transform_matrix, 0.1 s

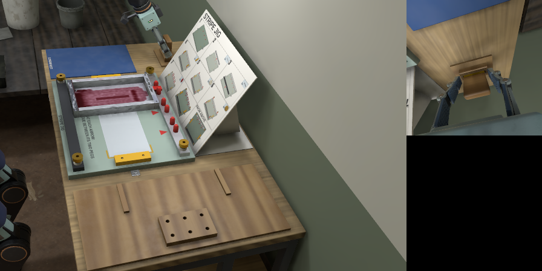R 712 330 51, 47 1 -88, -1 100 0, 76. Base. Camera 251 -1200 943, 31 71 -63, 94 -31 12
matrix: -0.883 -0.014 0.468 0.712 -0.010 1.000 0.010 0.330 -0.468 0.004 -0.884 0.051; gripper: 0.076
base: 0.000 0.000 0.000

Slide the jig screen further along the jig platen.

matrix: -0.884 -0.014 0.468 0.712 -0.010 1.000 0.010 0.330 -0.468 0.004 -0.884 0.057
